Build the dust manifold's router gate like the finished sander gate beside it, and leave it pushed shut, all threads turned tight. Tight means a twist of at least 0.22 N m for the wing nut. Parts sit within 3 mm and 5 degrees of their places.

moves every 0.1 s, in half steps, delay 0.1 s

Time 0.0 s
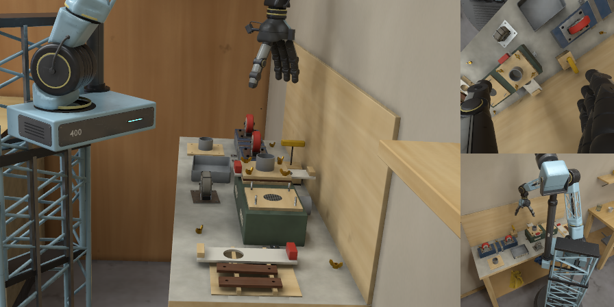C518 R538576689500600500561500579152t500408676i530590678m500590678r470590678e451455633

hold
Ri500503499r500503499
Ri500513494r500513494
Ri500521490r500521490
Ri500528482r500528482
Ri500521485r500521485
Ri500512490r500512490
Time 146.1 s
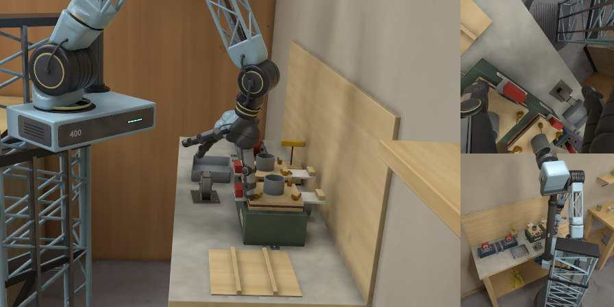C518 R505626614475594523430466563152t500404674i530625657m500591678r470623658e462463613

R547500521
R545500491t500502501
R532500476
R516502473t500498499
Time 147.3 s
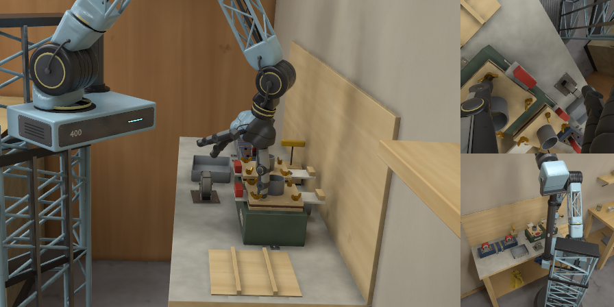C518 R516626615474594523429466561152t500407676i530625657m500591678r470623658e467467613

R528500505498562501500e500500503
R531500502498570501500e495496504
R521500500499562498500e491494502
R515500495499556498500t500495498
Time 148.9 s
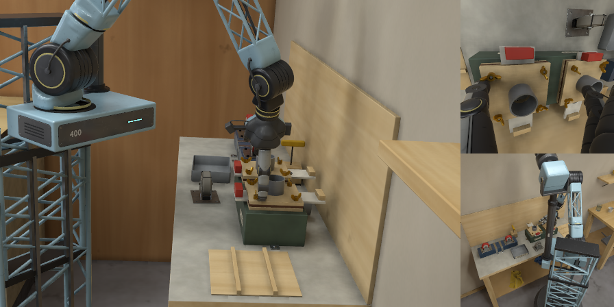C518 R531625619500594535497465594152t500404674i530625657m500591678r470623658e466466613

R473434518t500502501e443458535
R440434538t500504502
R415462554
R403498562
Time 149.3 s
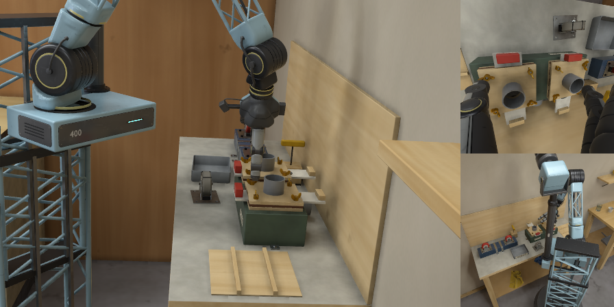C518 R524612624500594534500466594152t500405675i530625657m500591678r470623658e455459619

R418542552
R445572534
R472576516e551526486
R490558506e548526488
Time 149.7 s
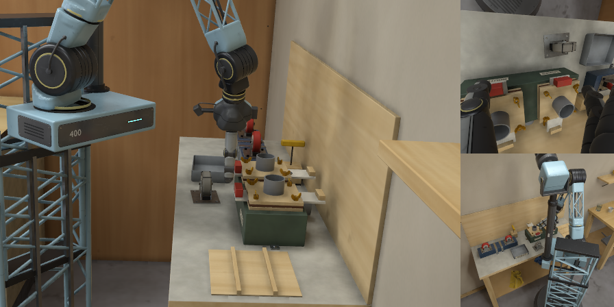C518 R508622634500594534500466594152t500407676i530625657m500591678r470624658e450456621

R497532500
hold
hold
R500498500
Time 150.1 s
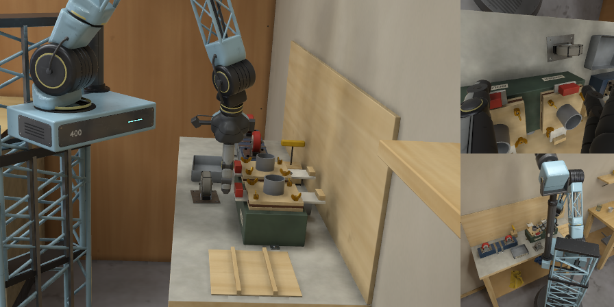C518 R508628634500594534500466594152t500407676i530625657m500591678r470624658e457460619

hold
hold
R502500499
R506500500
R510500502
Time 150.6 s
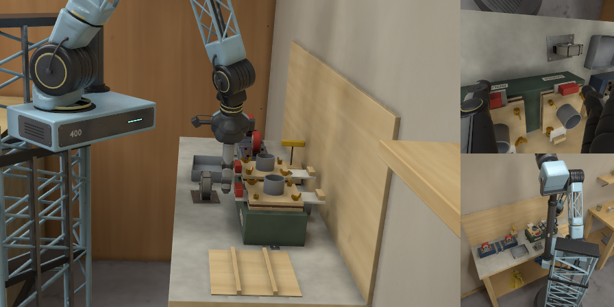C518 R508628634500594534500466594152t500407676i530625657m500591678r470624658e457459619

R511500501
R511500501
R511500501
R511498501
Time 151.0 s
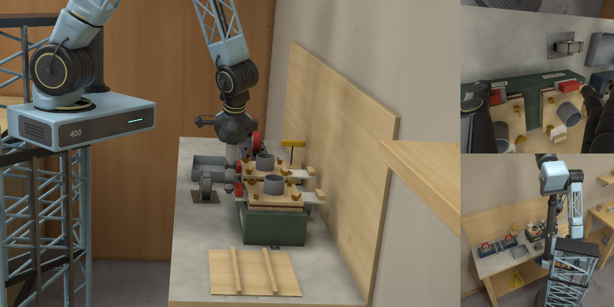C518 R510628634500594534500466594152t500407676i530625657m500591678r470624658e458460619

R511498501
R511500501
R511500501t500501500
R513500502
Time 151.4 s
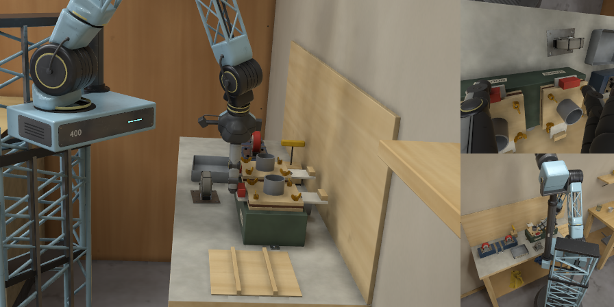C518 R513628634500594534500466594152t500407676i530625657m500591678r470624658e459461619

R513500502
R513500500
R513500500
R500500500500500500500
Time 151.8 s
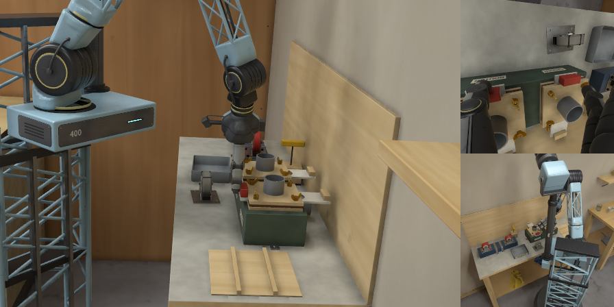C518 R515628635499594534501466594152t500407676i530625657m500591678r470624658e460461620

hold
R499500498500496497500t500500501
hold
hold
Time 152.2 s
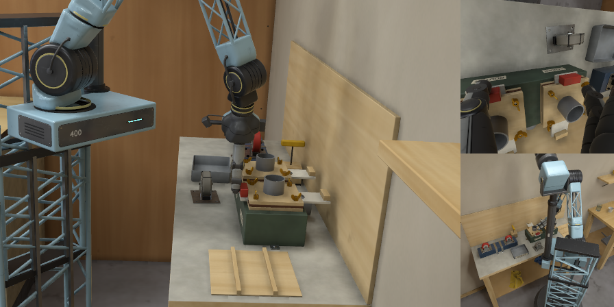C518 R515628635500594534501466594152t500407676i530625657m500591678r470624658e460461620

hold
R486496499t500501500
R469488498
R469454492
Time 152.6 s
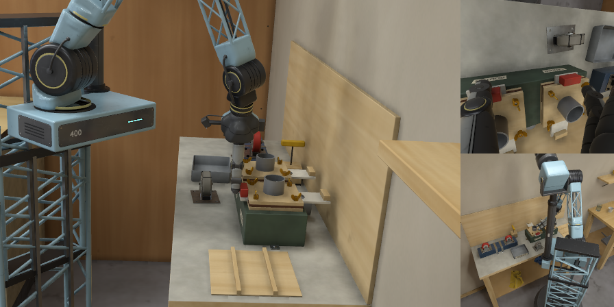C518 R514628634500594534501466594152t500407676i530625657m500591678r470624658e459461619

R481420484
R489400465
R487396448
R486402438
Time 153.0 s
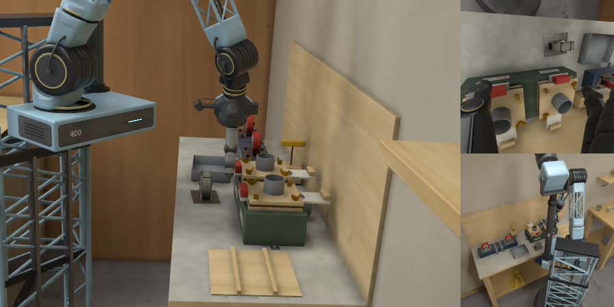C518 R509614631501594534500466594152t500408676i530625657m500591678r470624658e445453622

R487414442
R492436457
R495456470
R497480484
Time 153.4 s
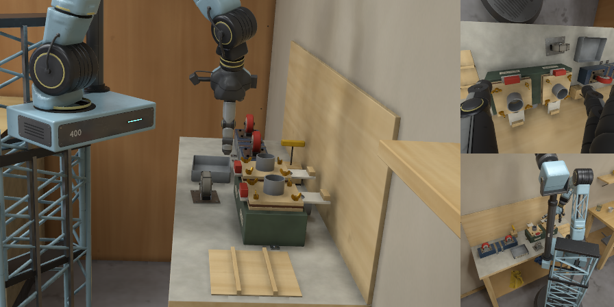C518 R506595620501594534500466594152t500408676i530625657m500591678r470624658e430448623

hold
R500500500
hold
hold
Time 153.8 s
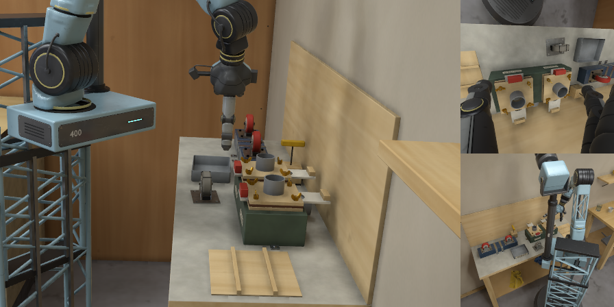C518 R506593618500594534500466594152t500408676i530625657m500591678r470624658e428447624

hold
hold
hold
hold
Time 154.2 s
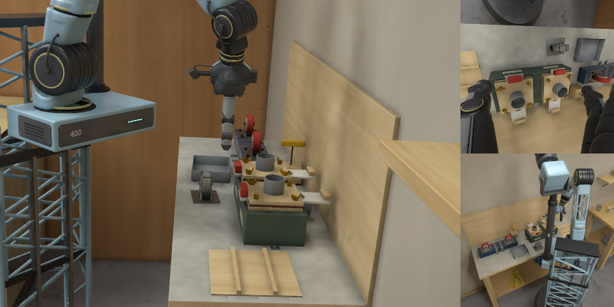C518 R506593618500594534500466594152t500408676i530625657m500591678r470624658e428447624

hold
hold
hold
hold
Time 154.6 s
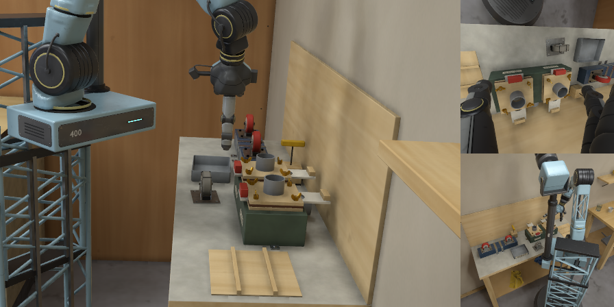C518 R506593618500594534500466594152t500408676i530625657m500591678r470624658e428447624

done
